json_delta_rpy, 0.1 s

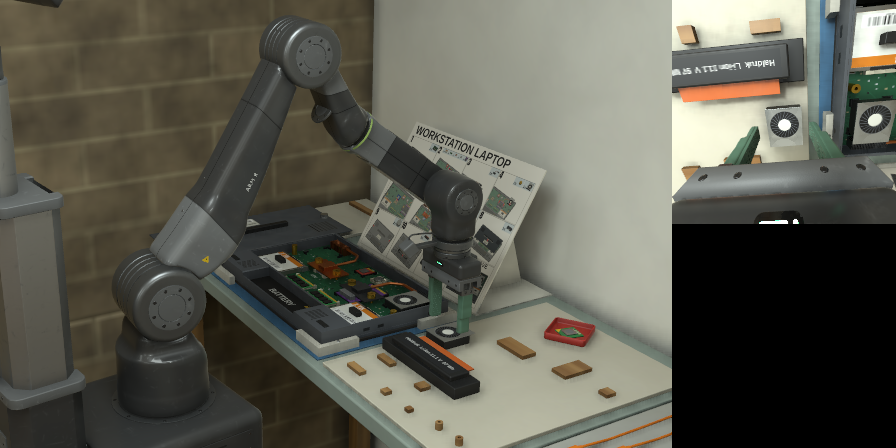R 552 -139 52, 0 0 -100, 12 99 0, 70. Base. Camera -621 -1328 827, 58 74 -34, 79 -61 1

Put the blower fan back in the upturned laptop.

{"arm": {"position": {"x": -0.2, "y": 0.1, "z": -5.8}}}
